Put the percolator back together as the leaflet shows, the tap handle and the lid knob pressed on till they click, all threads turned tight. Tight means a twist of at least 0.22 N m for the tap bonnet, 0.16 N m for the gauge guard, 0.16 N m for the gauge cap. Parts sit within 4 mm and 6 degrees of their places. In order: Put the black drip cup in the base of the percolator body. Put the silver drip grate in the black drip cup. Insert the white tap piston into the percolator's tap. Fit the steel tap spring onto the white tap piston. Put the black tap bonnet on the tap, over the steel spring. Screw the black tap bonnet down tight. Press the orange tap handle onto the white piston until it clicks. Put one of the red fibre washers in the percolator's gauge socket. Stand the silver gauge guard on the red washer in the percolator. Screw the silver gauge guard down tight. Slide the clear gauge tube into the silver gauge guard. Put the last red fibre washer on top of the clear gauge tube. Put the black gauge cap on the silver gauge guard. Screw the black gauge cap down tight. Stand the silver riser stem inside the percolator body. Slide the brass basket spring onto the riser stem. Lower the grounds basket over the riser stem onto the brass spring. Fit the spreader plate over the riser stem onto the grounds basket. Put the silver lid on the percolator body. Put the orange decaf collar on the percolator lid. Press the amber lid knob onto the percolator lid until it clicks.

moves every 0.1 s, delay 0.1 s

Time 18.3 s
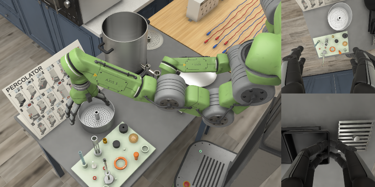C554 R539805470502600503574501432000t519495645i518508646m482507646r482494645e615732469 L457726399500600500583500556126t518574647i518426647m482426647r482574647e530687389

Rt500525485i500460470m500460468r500537472
Rt500513494i500478489m500478488r500520489
Rt500500499i500499500m500499500r500501500
Rt500499499i500501500m500501500r500499500
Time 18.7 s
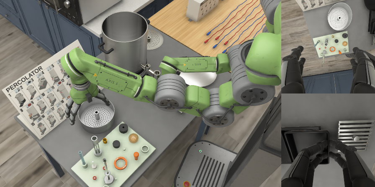C554 R539805470501600503574501432000t519494646i518508646m482508646r482494645e615732469 L457726399500600500583500556126t518574647i518426647m482426647r482574647e530687389

Rt500499499i500502500m500501500
Rt500500499i500502499m500501499r500500499
R501500500t500498499i500503499m500503499r500498499
Rt500497500
